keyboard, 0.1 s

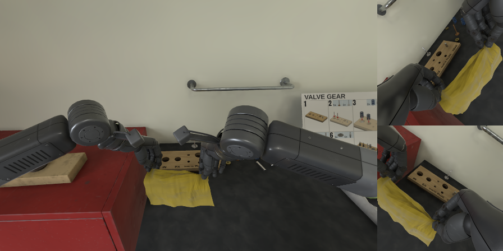R 37 342 350, -16 99 -1, -7 0 100, 0, tips 18 40 123, 23 54 127, 7 51 125, -13 47 121, -28 49 109. L -116 348 373, 9 99 -6, -51 -1 -86, 0, tips 16 -63 115, 23 -64 125, 5 -49 121, -12 -57 121, -28 -58 109. Base. Head 9 20. Camera 503, -1 48 88, 100 2 0

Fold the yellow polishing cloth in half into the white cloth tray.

R> r3 L> r2 middle 0 1 0 ring 0 1 0
